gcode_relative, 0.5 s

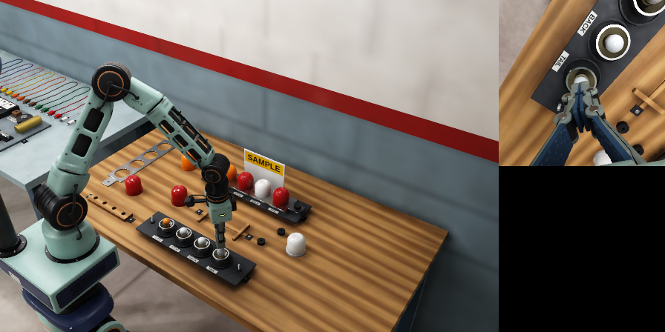R 341 -280 107, 0 0 -100, 61 79 0, 0. Base. Camera -475 -1001 1190, 65 48 -59, 59 -81 -1

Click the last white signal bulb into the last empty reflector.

G91 G1 X-0.5 Y0.1 Z-5.4
